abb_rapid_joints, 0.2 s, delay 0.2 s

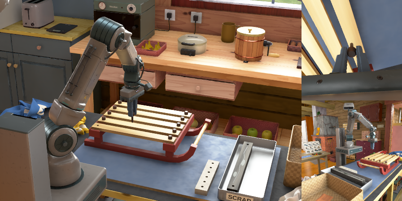R joints 37 29 35 109 -22 48 -68, 526 -80 212, 0 0 -100, -97 23 0, 16. Torso joints 595. Base. Camera -1158 -787 1117, 85 32 -42, 35 -94 1
MoveAbsJ [37.3,29.2,34.9,109.2,-22.0,48.4,-67.7], vmax, fine, tool0;
g_MoveTo 16.4;
Set_torso [595.1];
Set_base [0.0,0.0,0.0];

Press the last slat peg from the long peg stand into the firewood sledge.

MoveAbsJ [25.9,28.0,35.4,111.0,-21.6,47.6,-52.5], vmax, fine, tool0;
g_MoveTo 0.4;
